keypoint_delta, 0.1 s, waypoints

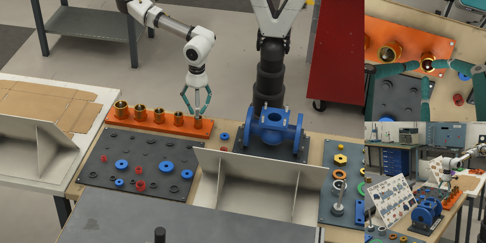R 31 1363 1655, 0 100 0, 87 0 -48, 25, tips 0 -18 198, 17 10 199, -17 10 199. Base. Camera 1445, -1 65 76, 100 2 0

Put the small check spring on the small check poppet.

R424497464496501503504501498t500498501i501501501m501500500 B500500500
